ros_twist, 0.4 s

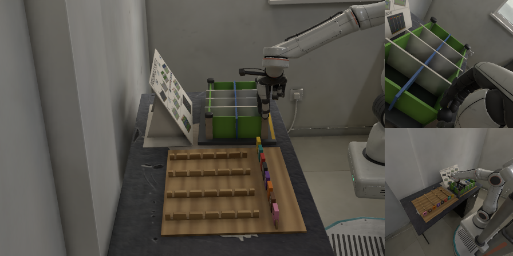R 509 -57 127, 0 -1 -100, 11 -99 1, 27, tips 21 41 176, 34 88 178, 8 90 177, -14 61 79, -31 59 72. Base. Camera 462 1778 941, 16 -89 -43, -99 -16 -3

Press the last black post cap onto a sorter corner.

twist: {linear: {x: 0.082, y: 0.031, z: 0.067}, angular: {x: -0.01, y: -0.02, z: 0.31}}
gripper: {position: 0.028}
thumb: {thumb_x: 0.000, thumb_y: -0.003, thumb_z: 0.001}
index: {index_x: -0.002, index_y: 0.011, index_z: 0.002}
middle: {middle_x: 0.000, middle_y: 0.004, middle_z: 0.003}
ring: {ring_x: 0.000, ring_y: -0.011, ring_z: 0.011}
little: {little_x: 0.001, little_y: -0.005, little_z: 0.012}
cmd_vel: {linear: {x: 0.000, y: 0.000}, angular: {z: 0.000}}
